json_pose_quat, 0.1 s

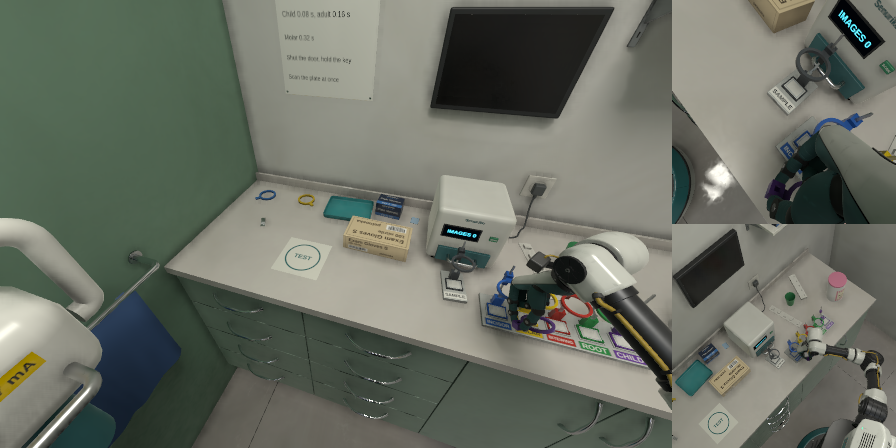R 382 -416 131, -42 12 -90, 91 5 -41, 4, tips 15 33 124, 16 59 125, 7 45 62, -10 43 56, -22 41 51. Base. Camera 76 -8 669, 77 -2 -64, -3 -100 0
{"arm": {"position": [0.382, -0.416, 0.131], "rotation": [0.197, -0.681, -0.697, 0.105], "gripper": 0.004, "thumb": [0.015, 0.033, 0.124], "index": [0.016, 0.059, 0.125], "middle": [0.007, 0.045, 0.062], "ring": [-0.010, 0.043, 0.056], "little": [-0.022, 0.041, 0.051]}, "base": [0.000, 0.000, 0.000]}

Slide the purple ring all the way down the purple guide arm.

{"arm": {"position": [0.385, -0.457, 0.145], "rotation": [0.184, -0.777, -0.591, 0.117], "gripper": 0.000, "thumb": [0.017, 0.043, 0.121], "index": [0.018, 0.050, 0.122], "ring": [-0.011, 0.042, 0.056], "little": [-0.021, 0.041, 0.051]}}
